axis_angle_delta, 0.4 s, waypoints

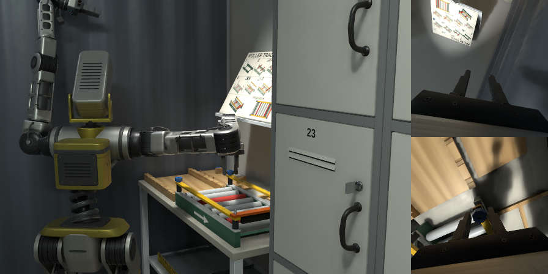R 239 -506 110, 1 -2 -100, 29 -96 3, 38. L 313 44 757, 40 -87 -28, 88 45 -13, 41. Camera -1574 -544 551, 98 8 -16, 7 -100 -1

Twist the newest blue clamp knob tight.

right position: 0.0 0.0 0.0; rotation: -0.02 0.03 1.00 51.5
left position: 0.0 0.0 0.0; rotation: 0.46 -0.08 0.89 0.1
